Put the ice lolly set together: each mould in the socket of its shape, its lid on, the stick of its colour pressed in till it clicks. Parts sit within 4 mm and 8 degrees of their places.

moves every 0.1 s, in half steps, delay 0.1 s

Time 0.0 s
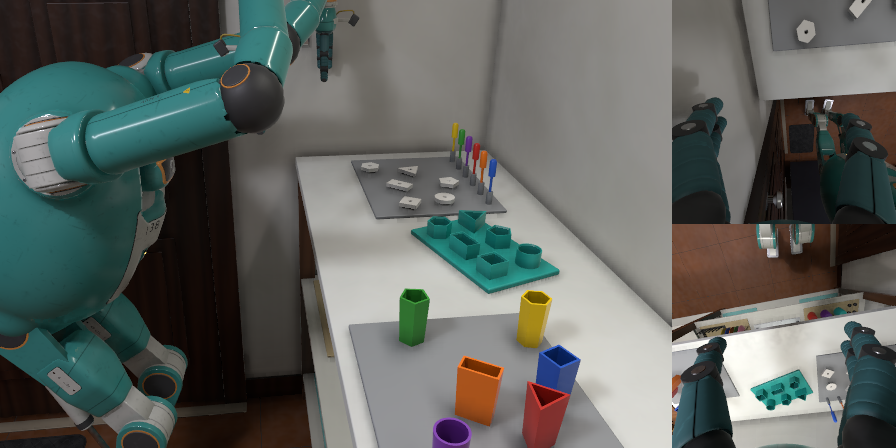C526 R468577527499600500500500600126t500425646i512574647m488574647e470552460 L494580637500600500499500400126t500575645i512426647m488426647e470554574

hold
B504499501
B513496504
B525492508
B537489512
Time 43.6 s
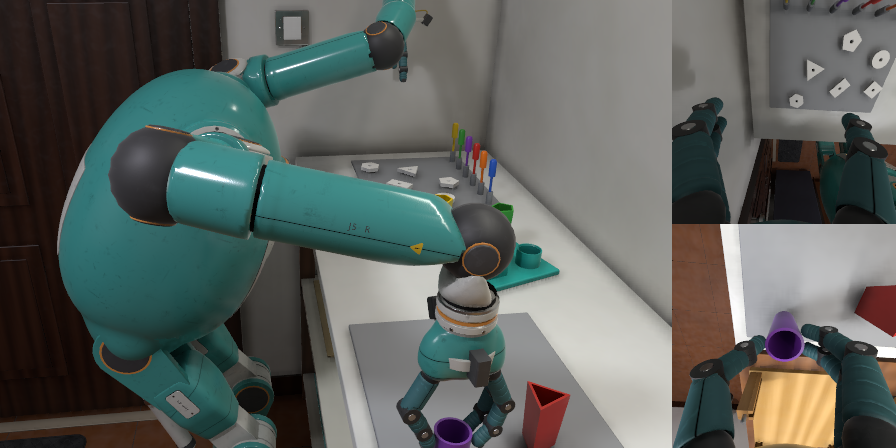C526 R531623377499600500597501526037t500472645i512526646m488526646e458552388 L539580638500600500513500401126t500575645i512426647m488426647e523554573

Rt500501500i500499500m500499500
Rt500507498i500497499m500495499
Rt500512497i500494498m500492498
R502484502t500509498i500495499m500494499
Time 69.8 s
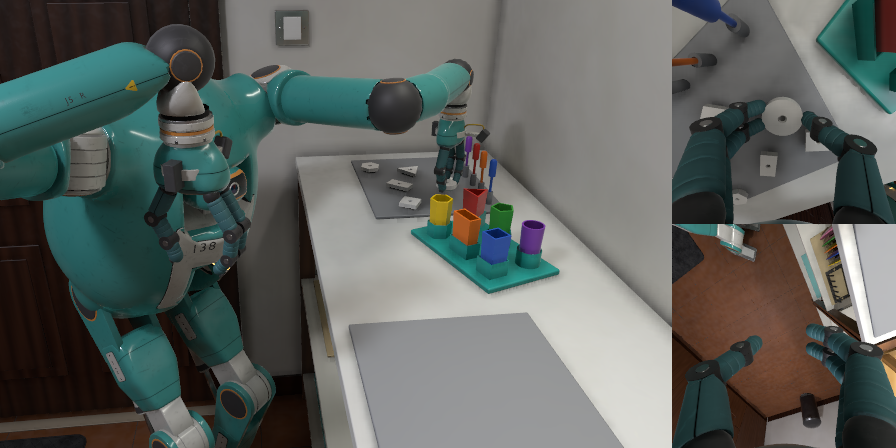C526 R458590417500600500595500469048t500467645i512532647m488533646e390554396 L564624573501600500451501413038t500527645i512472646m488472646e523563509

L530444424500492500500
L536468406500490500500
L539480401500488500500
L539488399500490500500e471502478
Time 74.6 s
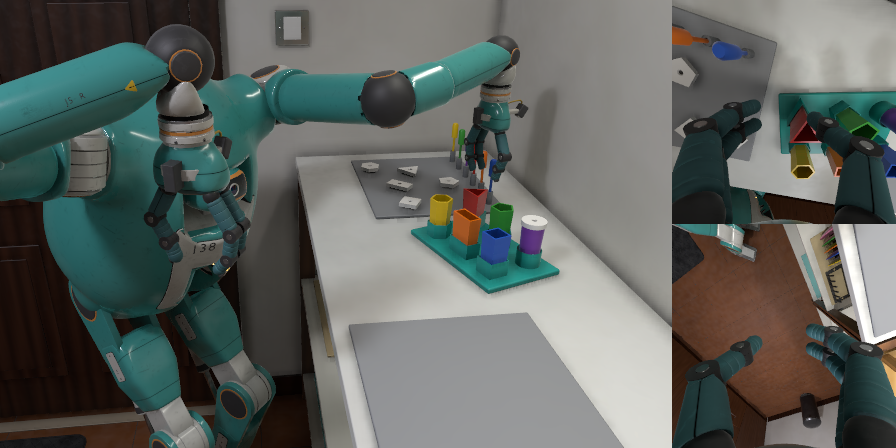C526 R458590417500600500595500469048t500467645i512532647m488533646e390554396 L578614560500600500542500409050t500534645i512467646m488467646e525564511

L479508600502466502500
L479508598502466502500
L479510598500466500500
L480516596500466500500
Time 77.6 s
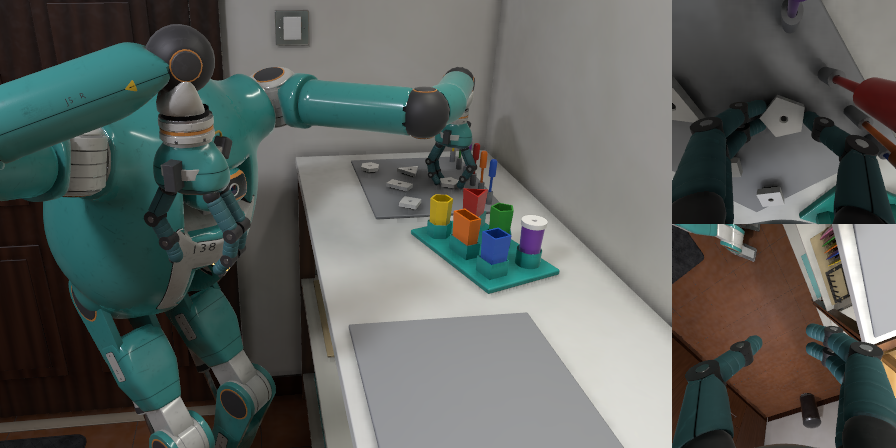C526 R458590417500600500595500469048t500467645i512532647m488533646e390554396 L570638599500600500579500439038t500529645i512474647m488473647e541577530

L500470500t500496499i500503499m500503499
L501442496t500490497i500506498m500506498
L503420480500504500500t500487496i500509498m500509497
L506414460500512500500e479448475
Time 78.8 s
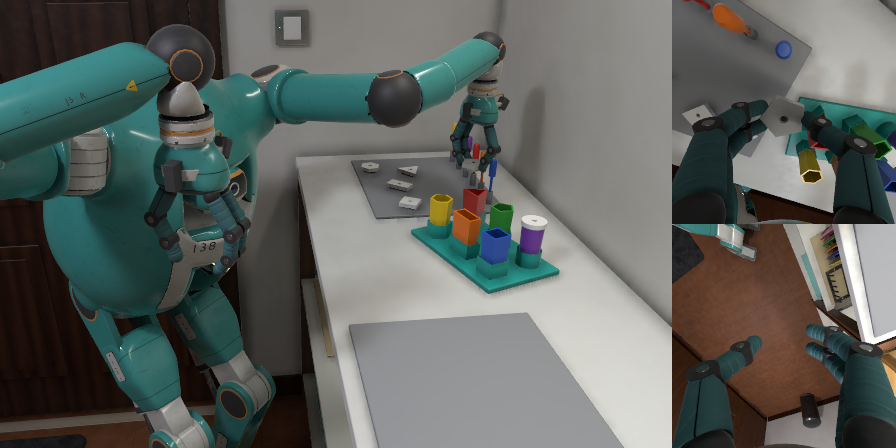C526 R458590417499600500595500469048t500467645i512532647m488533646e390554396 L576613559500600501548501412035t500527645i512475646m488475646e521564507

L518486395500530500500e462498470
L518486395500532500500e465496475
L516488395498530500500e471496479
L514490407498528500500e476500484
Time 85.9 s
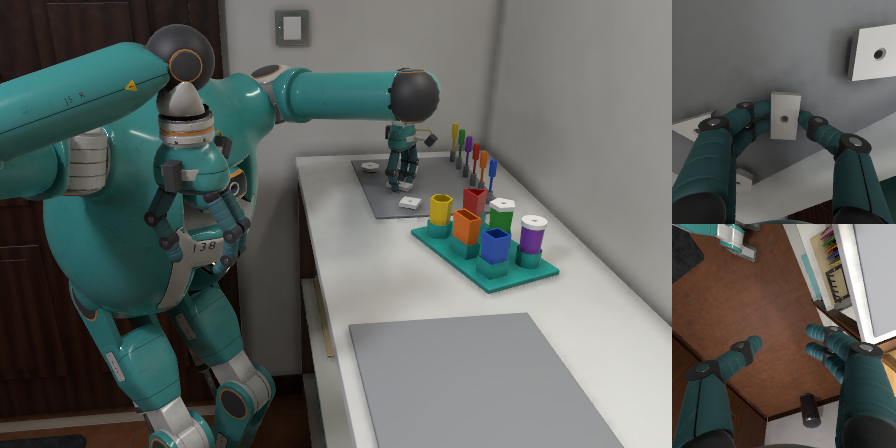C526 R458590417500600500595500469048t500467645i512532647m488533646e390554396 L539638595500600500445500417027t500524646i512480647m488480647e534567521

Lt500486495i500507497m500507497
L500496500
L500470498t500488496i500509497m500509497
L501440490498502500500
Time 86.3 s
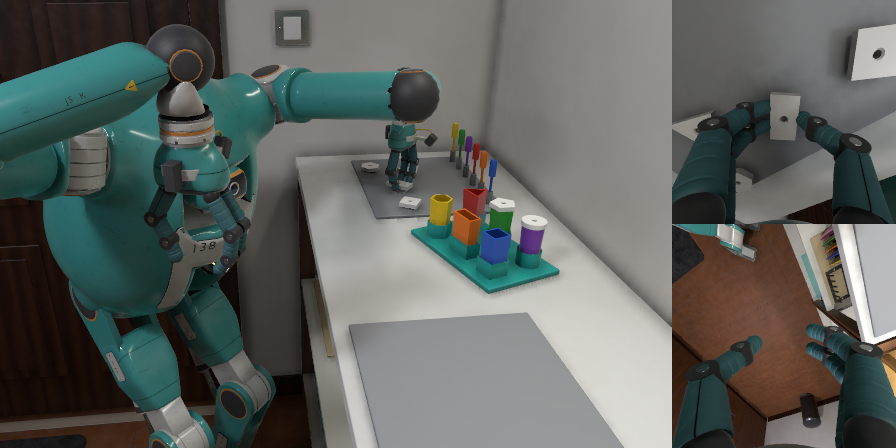C526 R458590417500600500595500469048t500467645i512532647m488533646e390554396 L539635594500600500445500417025t500521645i512479646m488479646e534565521

L509422469500506500500
L516422444500512500500
L522440418500518502500
L527464403500520502500
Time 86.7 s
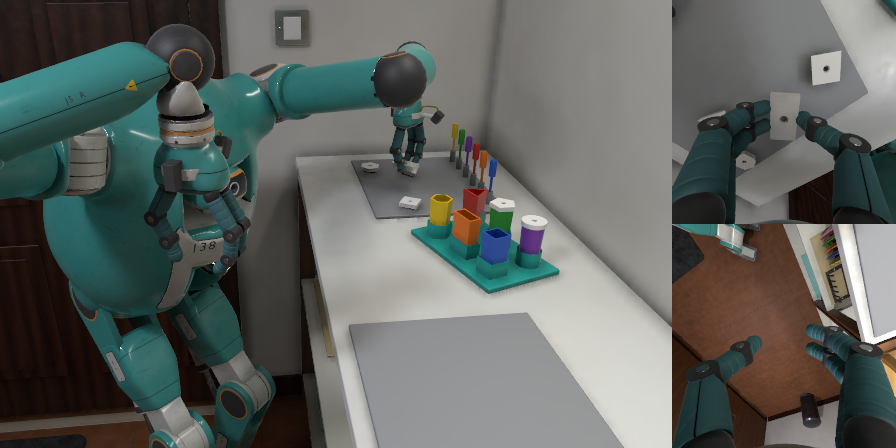C526 R458590417500600500595500469048t500467645i512532647m488533646e390554396 L542619583500600500438500422025t500521645i512479646m488479646e523557511

L532478396500520500500e425502436
L532482396500520500500e427500447
L530482395498520500500
L530482393498520500500
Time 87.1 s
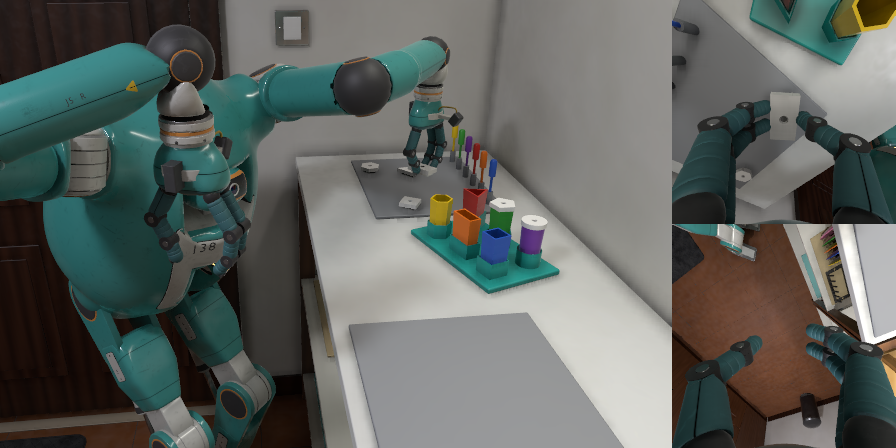C526 R458591417499600500595501469048t500467645i512532647m488533646e391555396 L549615560500600500427500432025t500521645i512479646m488479646e507558498

L532482394498522500500
L532484396500522500500
L530484395500520500500
L530484395498520500500e466500487
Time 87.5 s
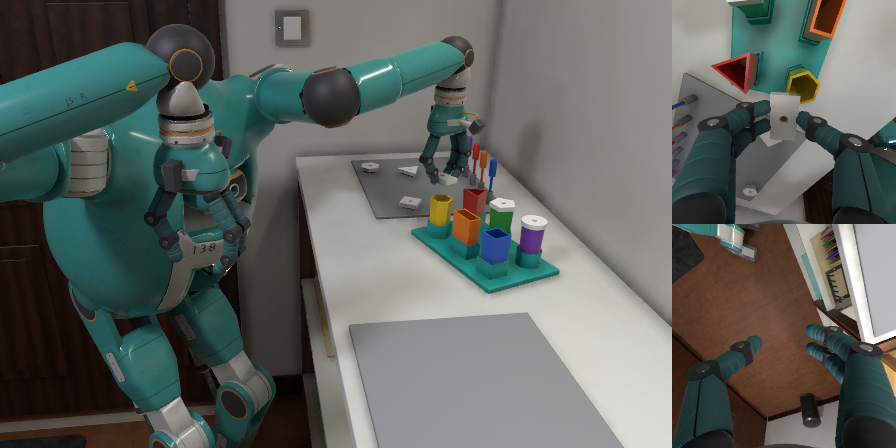C526 R458590417500600500595500469048t500467645i512532647m488533646e391555396 L556611536499600501417500445025t500521645i512479646m488479646e496561493

L531482399498520500500e475494492
L528486405498518500500e486498496
L520504430498514500500e491510495
L512516459498510498500e496508497
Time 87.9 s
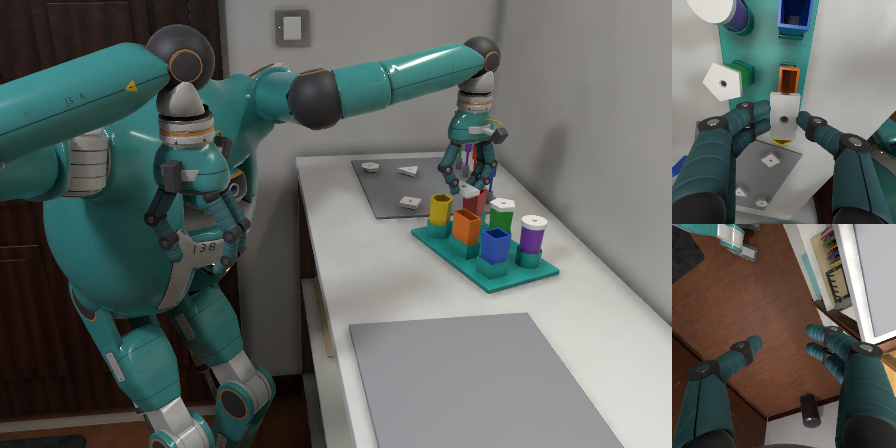C526 R458590417500600500595500469048t500467645i512532647m488533646e390554396 L562609516499600500410499457025t500521645i512479646m488479646e492561491

Re502504498 L507516481e498508498
hold
hold
hold
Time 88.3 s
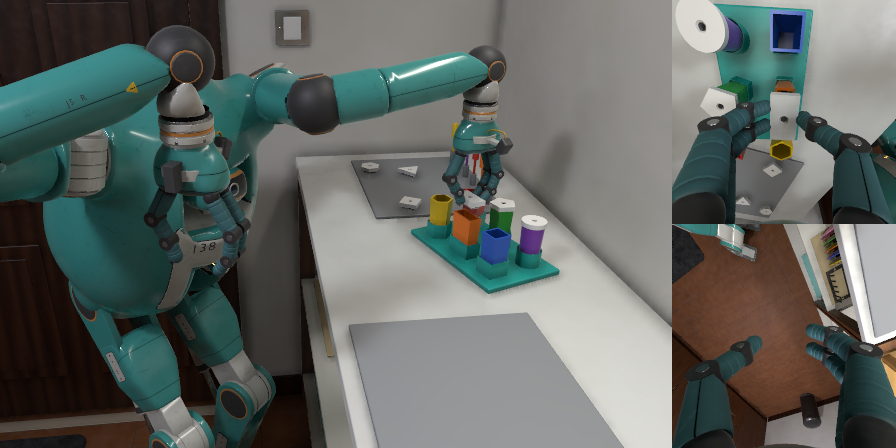C526 R458590417499600500595500469048t500467645i512532647m488533646e391555396 L562612514500600500409500458025t500521645i512479646m488479646e492562491

hold
hold
L500510502
L500520502
L498526500
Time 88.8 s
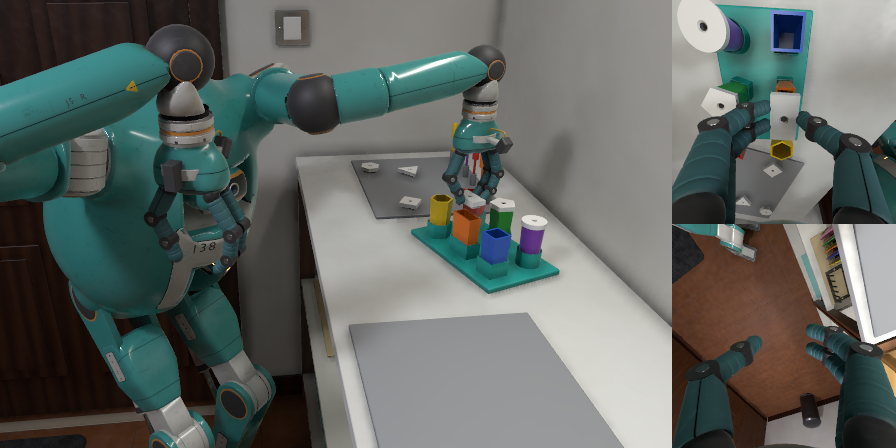C526 R458590417500600500595500469048t500467645i512532647m488533646e391555396 L562613514500600499409500458025t500521645i512479646m488479646e492563491

L498526500500500498500
L500524500
L502518500
L500510500
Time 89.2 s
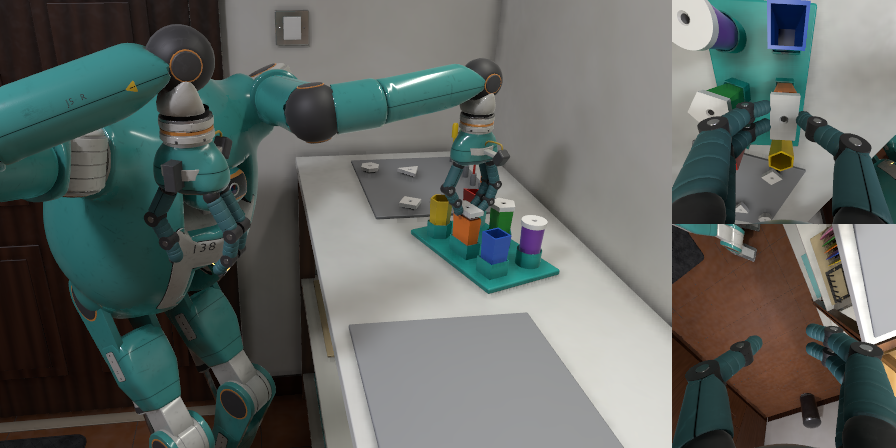C526 R458590417500600500595500469048t500467645i512532647m488533646e391555396 L562618514501600500409501458025t500521645i512479646m488479646e492566490

hold
hold
Lt500492498i500508498m500507498
L500498500t500497499i500503499m500502499
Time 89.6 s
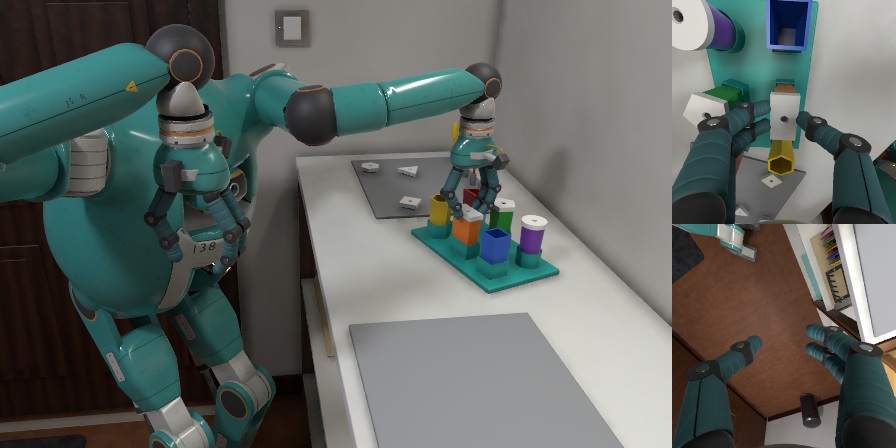C526 R458590417500600500595500469048t500467645i512532647m488533646e391555396 L562619514501600500409501458025t500522645i512479646m488479646e491567490

Lt500501500i500499500m500499500
L500496500t500502500i500498500m500498500
Lt500503500i500496500m500497500
L500492500t500504500i500496500m500496500
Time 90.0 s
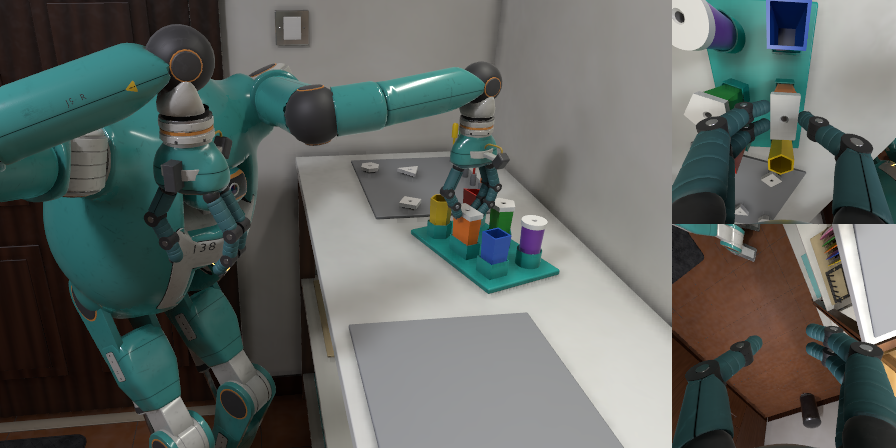C526 R458590417500600500595500469048t500467645i512532647m488533646e391555396 L562618514501600500409501458030t500524645i512477647m488477646e491566490

L499466506t500512500i500488500m500488500
L498442516500498500500t500514500i500486500m500486500
L495460550500494500500e513470510
L489496585500490502500t500506500m500494500e523480511
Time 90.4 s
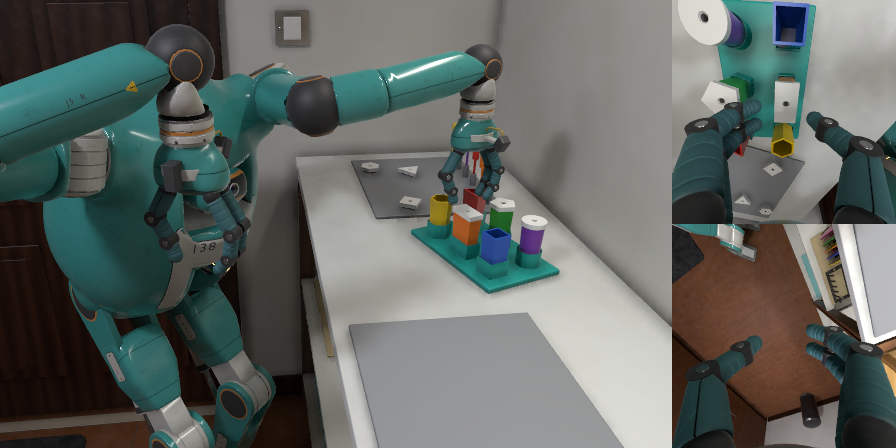C526 R458590417500600500595500469048t500467645i512532647m488533646e391555396 L562610519501600500410501457056t500538645i512464647m488464646e493562491

L487516601500488502500i500497500m500497500
L487520601502490500500
L487516603502490500500
L485518603500490500500
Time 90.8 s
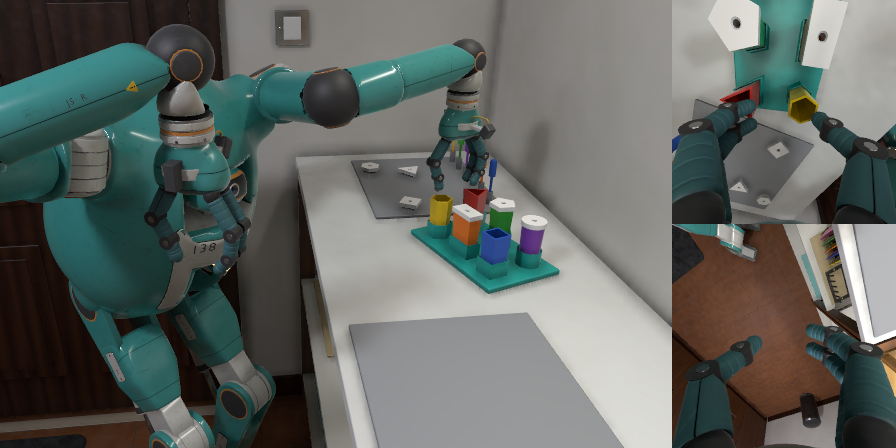C526 R458590417500600500595500469048t500467645i512532647m488533646e391555396 L559614542500600500414500449061t500540645i512461647m488462646e501560495

L487518601500490500500
L487518601502490500500e556490535
L487516603502490500500
L487516603502490500500
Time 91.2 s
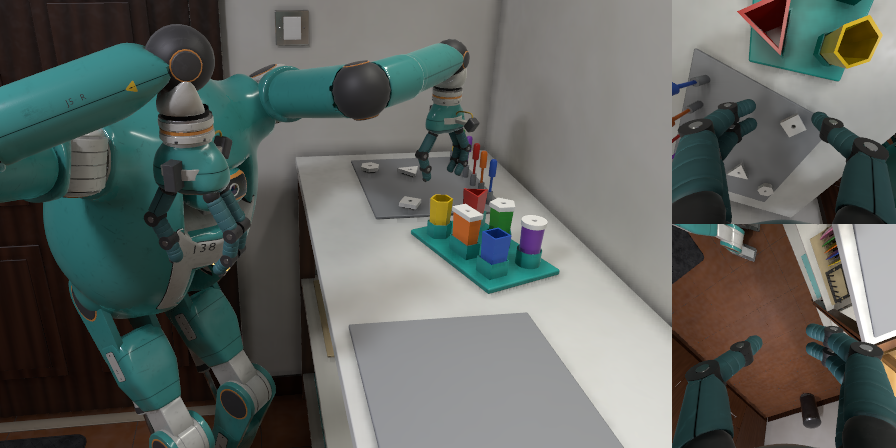C526 R458590417500600500595500469048t500467645i512532647m488533646e391555396 L556617564501600500418500443061t500540645i512461647m488461646e514558503

L487516603502488500500
L487516603500488500500
L487516601500490500500
L485516601502490500500
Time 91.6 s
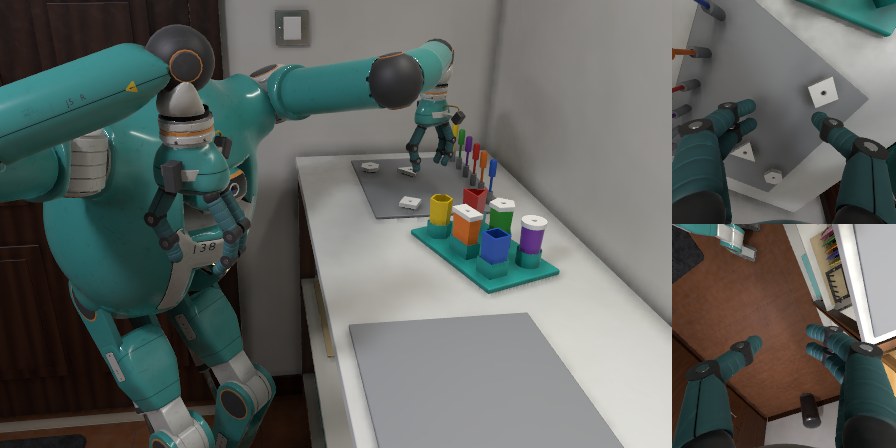C526 R458590417500600500595500469048t500467645i512532647m488533646e391555396 L553621587500600499423500436061t500540645i512461647m488461646e529558517

L487514601502490500500
L487516601500490502500
L487516599500490500500e546500588
L487516589502490500500e534500582
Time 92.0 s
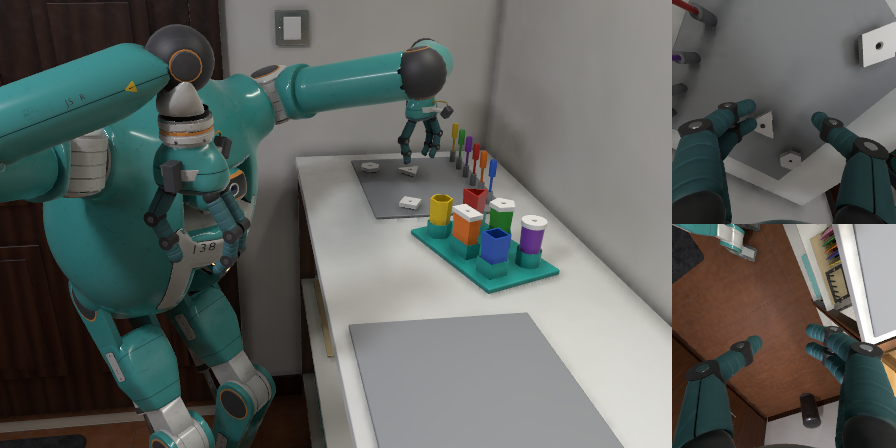C526 R458590417500600500595500469048t500467645i512532647m488533646e391555396 L550624609500600499428499430061t500540645i512461647m488461646e540558536

L491522563502492500500
L495528534
L500520514
hold
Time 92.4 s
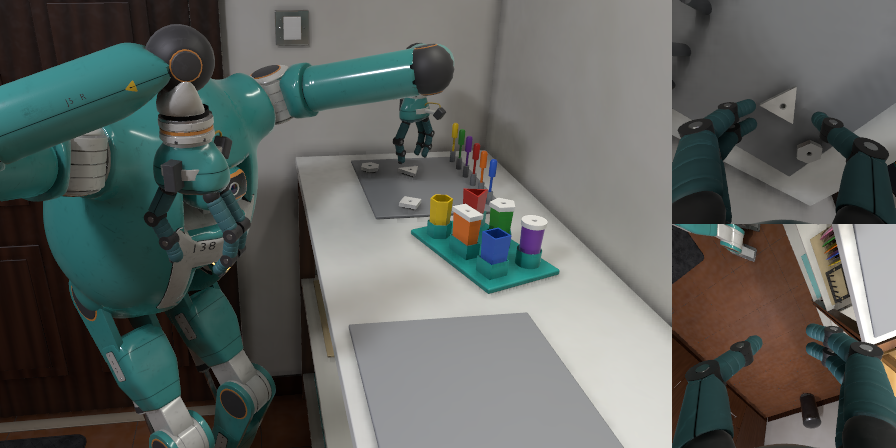C526 R458590417500600500595500469048t500467645i512532647m488533646e390555396 L549629619499600500431500428061t500540645i512461647m488461646e544560545

hold
hold
hold
L500516498
L500532498
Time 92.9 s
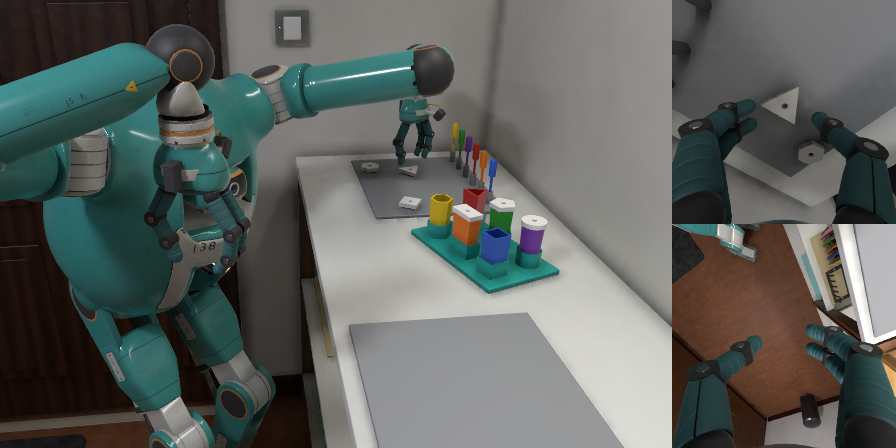C526 R458590417500600500595500469048t500467645i512532647m488533646e391555396 L549630619500600500431500428061t500540645i512461647m488461646e544561545

L500534500
L500528500
L498522500
L498516500
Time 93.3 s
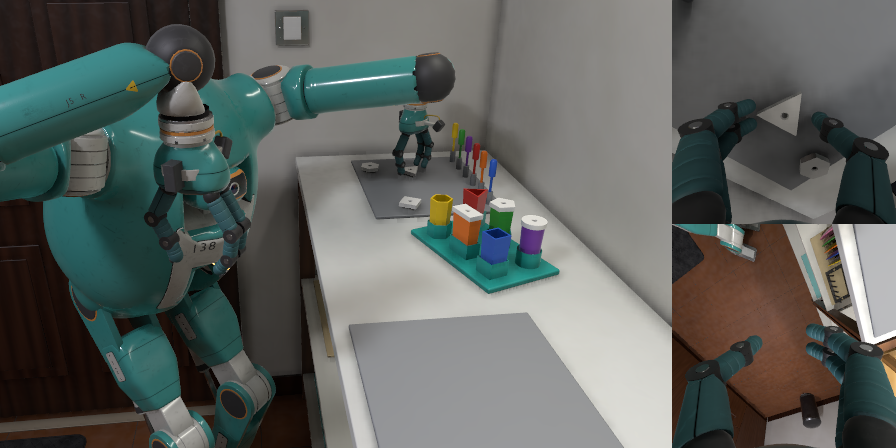C526 R458590417500600500595500469048t500467645i512532647m488533646e391555396 L549637618500600500431500428061t500540645i512461647m488461646e545564545

L500508500500498498500
hold
L500500500500500500500
hold
Lt500496500i500504500m500504500
Lt500495500i500505500m500505500
